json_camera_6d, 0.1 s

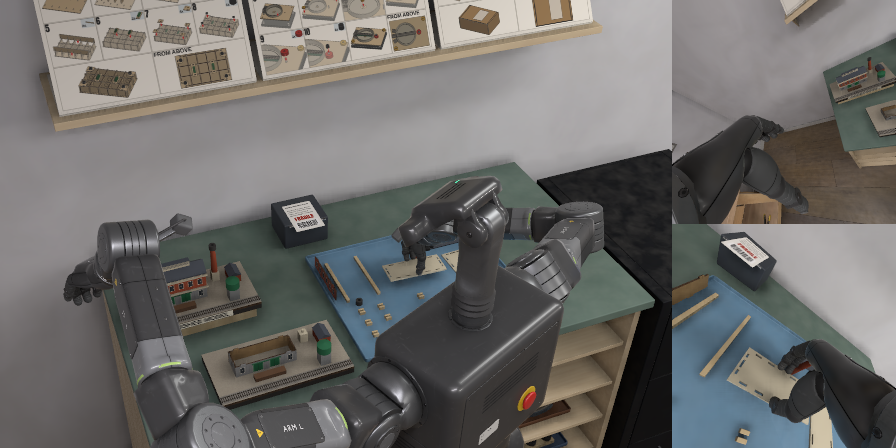R 193 96 2204, -1 80 60, -31 -58 76, 43, tips 14 19 124, 24 76 125, 7 78 126, -10 43 56, -22 41 52. L -345 134 1397, -1 80 60, 71 43 -56, 96, tips 15 12 123, 21 -106 124, 4 -106 125, -13 -107 122, -28 -104 102. Base. Camera 1454, 1 -80 -60
{"right": {"position": [0.193, 0.096, 2.204], "rotation": [-0.952, 0.173, -0.252, -0.305, -0.575, 0.759], "gripper": 0.043, "thumb": [0.014, 0.019, 0.124], "index": [0.024, 0.076, 0.125], "middle": [0.007, 0.078, 0.126], "ring": [-0.010, 0.043, 0.056], "little": [-0.022, 0.041, 0.052]}, "left": {"position": [-0.345, 0.134, 1.397], "rotation": [0.708, -0.420, 0.568, 0.706, 0.431, -0.562], "gripper": 0.096, "thumb": [0.015, 0.012, 0.123], "index": [0.021, -0.106, 0.124], "middle": [0.004, -0.106, 0.125], "ring": [-0.013, -0.107, 0.122], "little": [-0.028, -0.104, 0.102]}, "base": [0.000, 0.000, 0.000]}

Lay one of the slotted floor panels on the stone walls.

{"right": {"position": [0.190, 0.096, 2.202], "rotation": [-0.952, 0.173, -0.252, -0.305, -0.575, 0.759], "gripper": 0.029, "thumb": [0.016, 0.032, 0.122], "index": [0.023, 0.071, 0.125], "middle": [0.006, 0.071, 0.124], "ring": [-0.011, 0.043, 0.055], "little": [-0.021, 0.041, 0.053]}, "left": {"position": [-0.345, 0.134, 1.397], "rotation": [0.708, -0.420, 0.568, 0.706, 0.431, -0.562], "gripper": 0.096, "thumb": [0.015, 0.012, 0.123], "index": [0.021, -0.106, 0.124], "middle": [0.004, -0.106, 0.125], "ring": [-0.013, -0.107, 0.122], "little": [-0.028, -0.104, 0.102]}, "base": [0.000, 0.000, 0.000]}
